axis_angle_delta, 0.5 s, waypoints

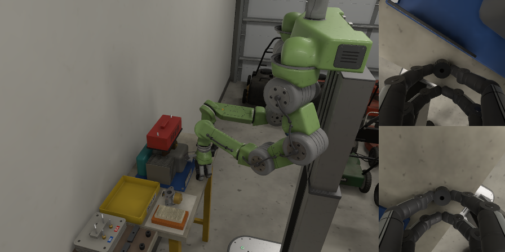R 390 -169 876, 0 0 -100, -86 -50 0, 20, tips 18 -17 147, 18 19 147, -18 6 143, -18 -7 143. L 372 12 876, 0 0 -100, 49 -87 0, 20, tips 18 17 146, 18 -18 147, -18 -6 143, -18 6 143. Base. Camera 156 1040 1771, 23 -83 -51, -96 -27 0

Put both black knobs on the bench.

right position: 0.1 0.0 1.6; rotation: 0.44 0.90 0.00 0.1; gripper: 3.4; thumb: 0.0 -0.8 0.0; index: 0.0 0.8 0.0; middle: 0.0 1.2 0.2; ring: 0.0 -1.2 0.2
left position: 0.0 0.0 1.5; rotation: -0.44 0.87 0.21 0.1; gripper: 3.3; thumb: 0.0 0.8 0.0; index: 0.0 -0.7 0.0; middle: 0.0 -1.2 0.2; ring: 0.0 1.2 0.2
base: 0.0 0.0 0.0
